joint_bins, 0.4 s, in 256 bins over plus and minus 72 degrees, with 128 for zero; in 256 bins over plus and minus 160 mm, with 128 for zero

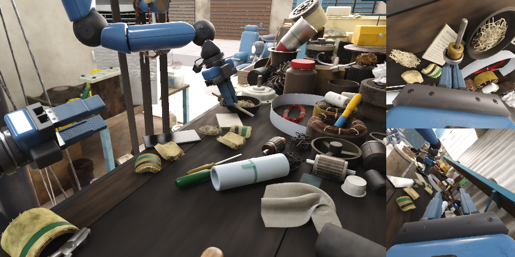R joints 0 -4 77 103 -75 10, 452 -4 188, 30 94 14, 44 -26 86, 44. L joints 37 5 88 9 -70 -63, 485 476 75, 41 12 -90, 36 89 28, 6. Torso joints 807. Camera 824 -274 362, -49 76 -43, 84 54 -1

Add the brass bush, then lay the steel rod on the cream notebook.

128 128 128 128 128 128 118 127 128 125 127 132 128 0 128
